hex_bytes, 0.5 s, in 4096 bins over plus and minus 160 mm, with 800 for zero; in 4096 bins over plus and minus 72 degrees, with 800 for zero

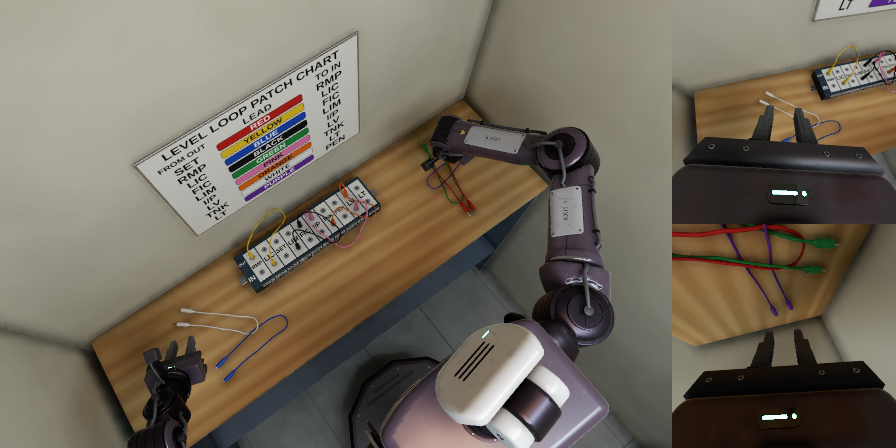R 297 1207 735, 37 75 54, -63 -23 74, 29. L -398 1082 157, -19 70 69, 96 0 26, 29. Base. Camera 1319, -5 93 38, 100 5 0

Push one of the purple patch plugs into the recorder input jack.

6C9798B648A77AC6CABD58027FF805800800800BD5800800800
